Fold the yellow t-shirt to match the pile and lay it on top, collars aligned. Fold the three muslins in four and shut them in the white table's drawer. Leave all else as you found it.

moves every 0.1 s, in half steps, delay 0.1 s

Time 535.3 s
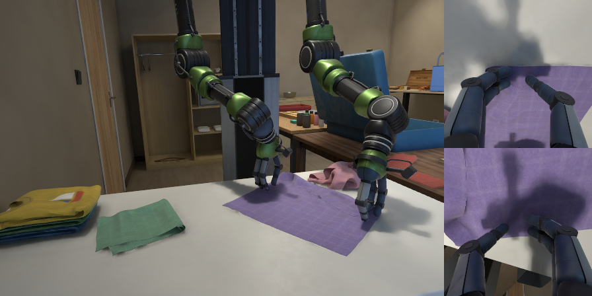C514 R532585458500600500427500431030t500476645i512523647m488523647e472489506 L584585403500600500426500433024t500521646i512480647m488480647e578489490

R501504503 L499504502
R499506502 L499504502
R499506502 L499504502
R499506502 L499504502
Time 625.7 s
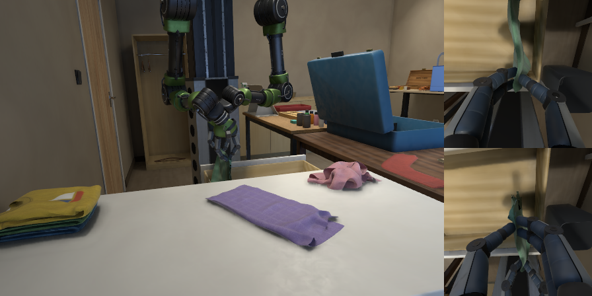C514 R499577511500599511402502479000t500488644i512505645m488504646e442517577 L492577541502599489401501489000t500509646i512493648m488492648e570522610

hold
hold
hold
hold
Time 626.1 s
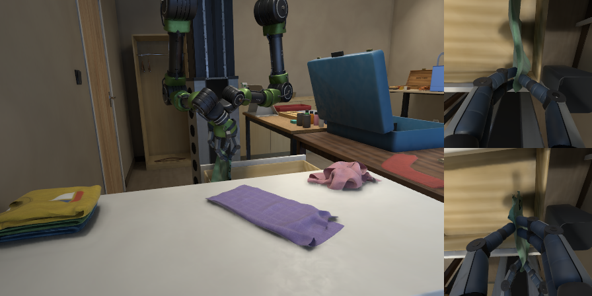C514 R499577510500599511402502479000t500488644i512505645m488504646e443517577 L492577541502599489401501489000t500509646i512493648m488492648e570522610

hold
hold
hold
hold
hold
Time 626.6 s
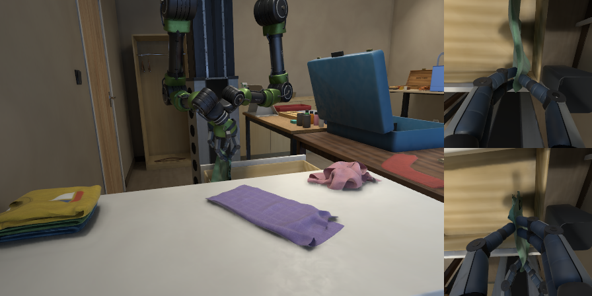C514 R499577510500599511402502479000t500488644i512505645m488504646e443517577 L492577541502599489401501489000t500509646i512493648m488492648e570522610

R485506499497500501500 L486508497502494501500
R473516495495500502500 L473516495502486501500
R473524495492498503500 L473524495504482502500
R485530499494498504500 L486530497503484504500
R505536503495500504500 L506536501
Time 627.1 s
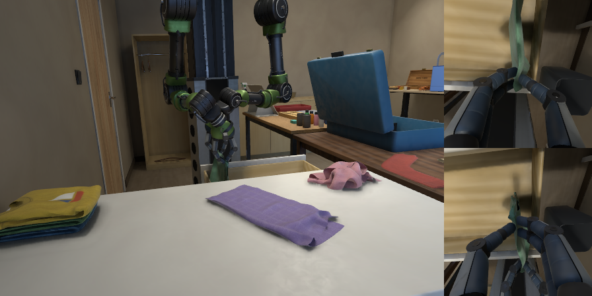C514 R496579510499600509402501478000t500488644i512505645m488504646e444517579 L489579540502600491402500482000t500509646i512493648m488492648e568523607

R522542505497500505500 L522542505499496506500
R537540507497500505500 L536542509
R542536510497500505500 L542536510499500506500
R544528511497500505500 L546528510498500508500
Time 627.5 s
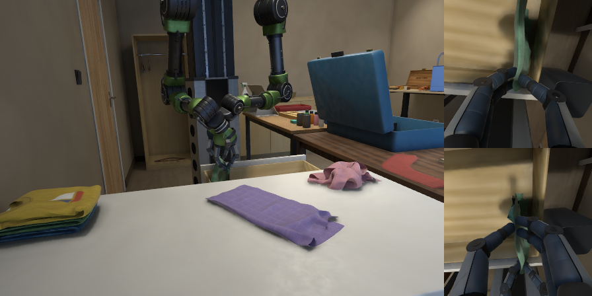C514 R499586510496600506403497478000t500488644i512505645m488504646e441517576 L492586541500600491402498478000t500509646i512493648m488492648e570522610

R546522510497500505500 L548524511498500508500
R546518510499500506500 L546518510498500508500
R547514513499500506500 L546514512499500506500
R546510512499500506500 L546510512499500506500
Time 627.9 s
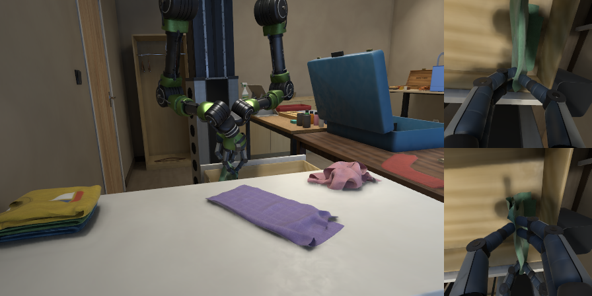C514 R507591512492600505403493478000t500488644i512505645m488504646e438519569 L500591542495599491403493478000t500509646i512493648m488492648e573521617

R542506510 L542506510500500504500
R528502507499500502500 L528502507
hold
R504498502 L502500501
